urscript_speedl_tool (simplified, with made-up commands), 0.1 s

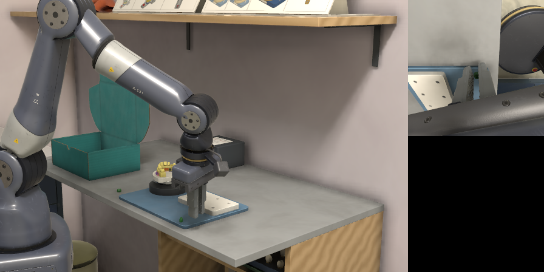R -17 432 1204, -2 98 21, -62 15 -77, 11. Camera 480, 0 22 98, 100 0 0

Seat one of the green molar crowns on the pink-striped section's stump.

speedl(in_tool([-0.024, -0.049, -0.024, 0.55, -0.23, 0.23]), a=5)
rq_move(236)
